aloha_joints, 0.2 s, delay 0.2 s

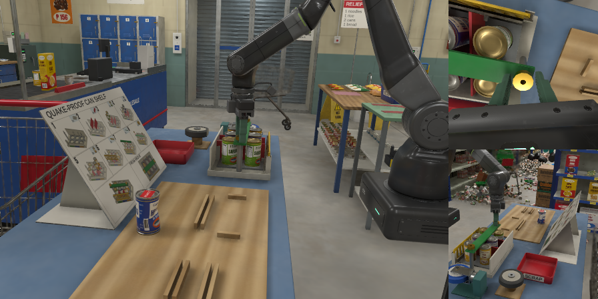R joints 10 39 87 0 55 154, 538 -150 137, 0 0 -100, -28 96 0, 39. Torso joints 503. Base. Camera 487 913 419, 9 -95 -29, -99 -11 4
[0.173, 0.678, 1.510, 0.000, 0.952, 2.685, 0.35, 0.503, 0.000, 0.000, 0.000]

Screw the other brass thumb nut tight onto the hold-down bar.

[0.176, 0.676, 1.512, 0.005, 0.949, 1.811, 0.35, 0.503, 0.000, 0.000, 0.000]
